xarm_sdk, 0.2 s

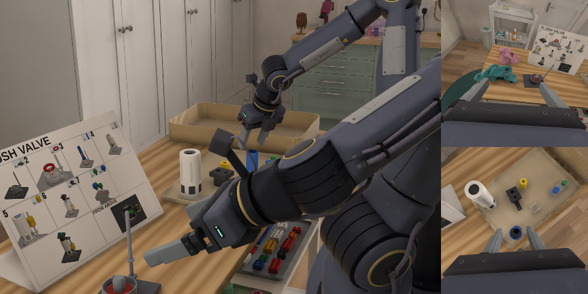R 433 -346 181, 36 -25 -90, -57 -82 0, 52. L 295 356 302, 85 -5 -52, -1 -100 8, 110. Base. Camera -20 947 670, 36 -87 -35, -92 -38 -1
right.set_servo_cartesian([433.1, -345.6, 181.3, -179.8, -26.0, -34.6])
right.set_gripper_position(400)
left.set_servo_cartesian([295.3, 355.9, 302.0, 171.2, -58.1, 7.1])
left.set_gripper_position(850)
base.move(0.0, 0.0, 0.0)

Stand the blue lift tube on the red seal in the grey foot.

right.set_servo_cartesian([432.6, -345.7, 172.1, -179.8, -26.0, -34.6])
left.set_servo_cartesian([295.2, 356.0, 302.0, 171.1, -58.1, 7.2])
base.move(-0.1, 0.0, 0.0)
